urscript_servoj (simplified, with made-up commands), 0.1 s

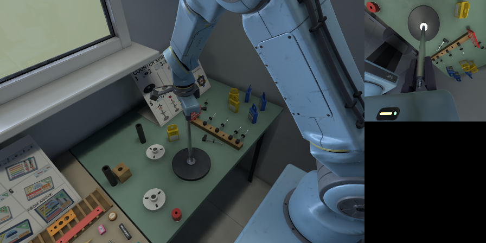R joints -22 30 -30 116 12 46 84, 502 -12 279, 0 0 -100, 87 -49 0, 15. Torso joints 574. Base. Camera 126 354 738, 54 -49 -69, -73 -68 -8
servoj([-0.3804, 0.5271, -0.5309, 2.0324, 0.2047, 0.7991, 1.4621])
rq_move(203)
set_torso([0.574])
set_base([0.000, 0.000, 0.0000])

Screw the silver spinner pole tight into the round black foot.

servoj([-0.4789, 0.5568, -0.6711, 2.0433, 0.3135, 0.8309, 1.8145])
rq_move(255)
set_base([0.000, 0.000, 0.0001])
